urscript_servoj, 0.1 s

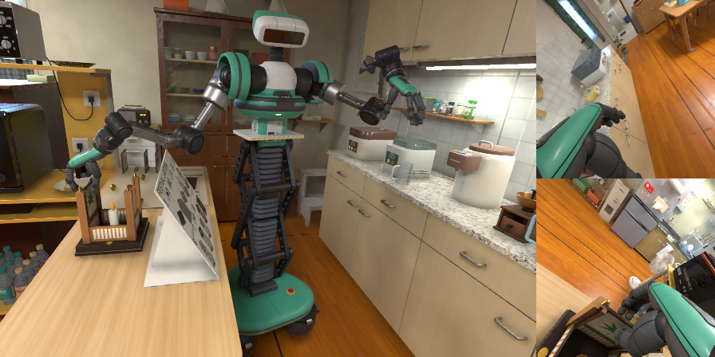R joints 3 31 51 85 -16 -91 49, 211 -742 1021, -7 0 -100, -29 -96 2, 20, tips 15 29 124, 24 64 125, 6 64 125, -10 41 64, -21 39 59. L joints 62 33 -35 103 41 -103 37, 535 167 1268, 0 0 -100, -100 0 0, 96, tips 15 12 123, 21 -106 124, 4 -106 125, -13 -107 122, -28 -104 102. Torso joints 435. Base. Camera 1201 -677 1367, -83 46 -32, 47 88 6
servoj([0.0556, 0.5430, 0.8940, 1.4821, -0.2714, -1.5831, 0.8602]) # right
rq_move(202) # right
set_thumb([0.015, 0.029, 0.124]) # right
set_index([0.024, 0.064, 0.125]) # right
set_middle([0.006, 0.064, 0.125]) # right
set_ring([-0.010, 0.041, 0.064]) # right
set_little([-0.021, 0.039, 0.059]) # right
servoj([1.0747, 0.5687, -0.6129, 1.7936, 0.7165, -1.7980, 0.6530]) # left
rq_move(0) # left
set_thumb([0.015, 0.012, 0.123]) # left
set_index([0.021, -0.106, 0.124]) # left
set_middle([0.004, -0.106, 0.125]) # left
set_ring([-0.013, -0.107, 0.122]) # left
set_little([-0.028, -0.104, 0.102]) # left
set_torso([0.435])
set_base([0.000, 0.000, 0.0000])

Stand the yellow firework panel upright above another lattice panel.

servoj([0.0564, 0.5444, 0.8942, 1.4839, -0.2711, -1.5861, 0.8587]) # right
rq_move(201) # right
set_ring([-0.010, 0.041, 0.066]) # right
set_little([-0.021, 0.040, 0.059]) # right
set_base([0.000, 0.000, -0.0001])
